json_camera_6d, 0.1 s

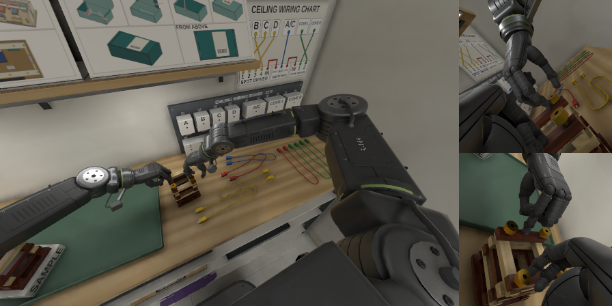R -119 79 561, 0 72 69, -97 -17 17, 31, tips 13 18 104, 22 66 106, 5 57 104, -8 34 56, -18 33 50. L -217 101 549, 41 45 80, -74 67 0, 0, tips 17 -37 68, 14 -42 105, 5 -37 63, -8 -34 56, -19 -33 50. Base. Head -25 44. Camera 570, 0 -72 -69
{"right": {"position": [-0.119, 0.079, 0.561], "rotation": [-0.241, 0.669, -0.703, -0.970, -0.169, 0.172], "gripper": 0.031, "thumb": [0.013, 0.018, 0.104], "index": [0.022, 0.066, 0.106], "middle": [0.005, 0.057, 0.104], "ring": [-0.008, 0.034, 0.056], "little": [-0.018, 0.033, 0.050]}, "left": {"position": [-0.217, 0.101, 0.549], "rotation": [0.535, 0.588, -0.606, -0.739, 0.674, 0.001], "gripper": 0.000, "thumb": [0.017, -0.037, 0.068], "index": [0.014, -0.042, 0.105], "middle": [0.005, -0.037, 0.063], "ring": [-0.008, -0.034, 0.056], "little": [-0.019, -0.033, 0.050]}, "base": [0.000, 0.000, 0.000], "head": [-0.435, 0.767]}

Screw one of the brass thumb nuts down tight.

{"right": {"position": [-0.134, 0.086, 0.556], "rotation": [-0.247, 0.667, -0.703, -0.969, -0.171, 0.178], "gripper": 0.026, "thumb": [0.013, 0.019, 0.104], "index": [0.019, 0.057, 0.104], "middle": [0.005, 0.058, 0.104], "ring": [-0.008, 0.034, 0.056], "little": [-0.017, 0.033, 0.050]}, "left": {"position": [-0.217, 0.112, 0.561], "rotation": [0.532, 0.587, -0.610, -0.748, 0.663, -0.015], "gripper": 0.000, "thumb": [0.017, -0.037, 0.068], "index": [0.019, -0.018, 0.091], "middle": [0.005, -0.037, 0.062], "ring": [-0.008, -0.034, 0.056], "little": [-0.019, -0.032, 0.050]}, "base": [0.000, 0.000, -0.001], "head": [-0.435, 0.766]}
